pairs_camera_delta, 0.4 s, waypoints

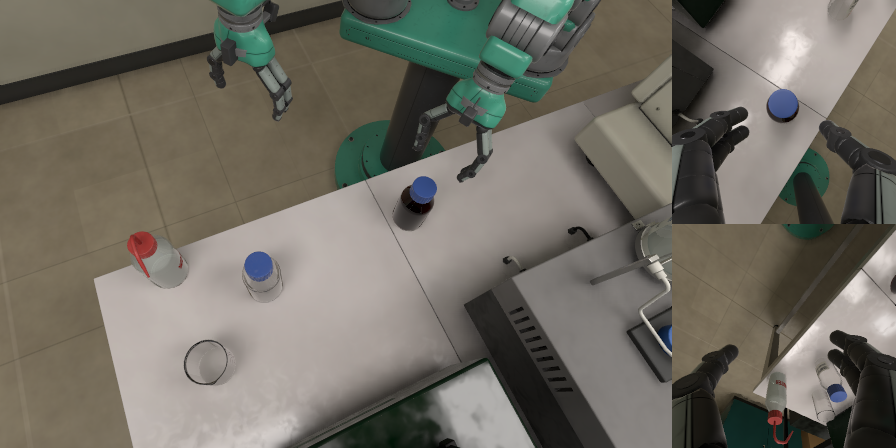R -146 -221 697, -10 43 90, 89 44 -12, 101, tips 0 -60 146, 12 58 147, -12 58 147. L 193 -120 737, -31 67 68, -81 -56 17, 79, tips 0 48 145, 12 -47 147, -12 -47 146. Camera 815, 7 -39 -92

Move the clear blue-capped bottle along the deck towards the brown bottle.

R: position x=+11 y=+95 z=-19 rotation rx=-7.1 ry=-4.4 rz=-3.2 grip=-18 thumb thumb_x=+0 thumb_y=+10 thumb_z=+0 index index_x=+0 index_y=-9 index_z=+0 middle middle_x=+0 middle_y=-9 middle_z=+0 | L: position x=+15 y=-44 z=-32 rotation rx=+0.3 ry=+0.2 rz=+0.0 grip=+1 thumb thumb_x=+0 thumb_y=+1 thumb_z=+0 index index_x=+0 index_y=+0 index_z=+0 middle middle_x=+0 middle_y=+0 middle_z=+0
